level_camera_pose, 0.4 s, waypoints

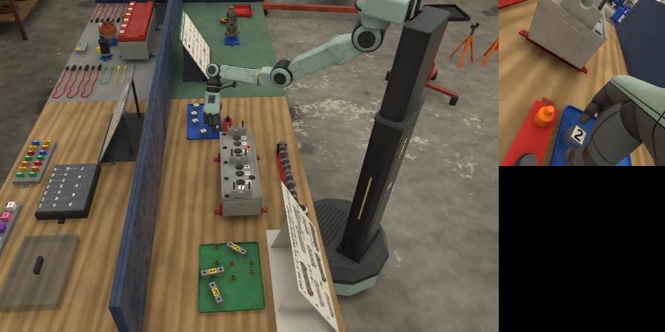R -144 1210 1628, 0 100 0, -14 0 -99, 27, tips 20 24 149, 20 89 150, 8 52 90, -14 48 79. Base. Camera 1247, 1 67 74, 100 -2 0
R464802657500600500486500401027t500500500i500500500m500500500r500500500 B500500500

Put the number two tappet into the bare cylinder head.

R464803657500600500486500401018t500506500i501492500m500500499
